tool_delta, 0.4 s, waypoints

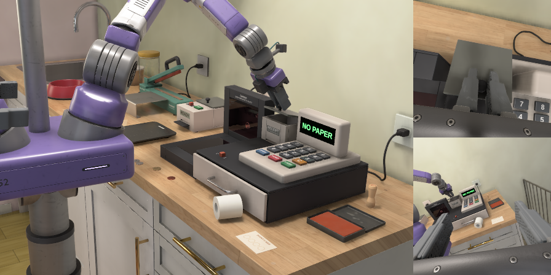R -299 227 811, 89 7 46, 44 18 -88, 94. L 223 399 1469, 47 83 31, 55 0 -84, 17. Camera 606, 1 33 95, 100 -2 0

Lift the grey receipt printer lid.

R500500500 L556499493500484500483
